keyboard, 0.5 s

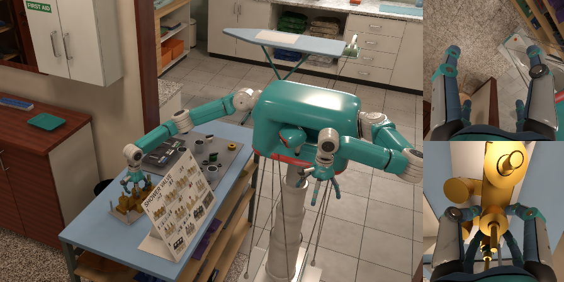R -324 1278 1493, 0 100 -1, -29 1 96, 52, tips 0 -34 123, 33 0 123, 0 32 123, -32 0 122. L 404 957 1135, 0 100 0, -91 0 41, 126, tips 0 73 123, 73 0 123, 0 -73 123, -73 0 123. Base. Camera 1348, 1 55 83, 100 -2 0

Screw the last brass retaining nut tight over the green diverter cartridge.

R> r7 q12 z6 thumb 0 -1 0 index 1 0 0 middle 0 3 0 ring -3 0 1
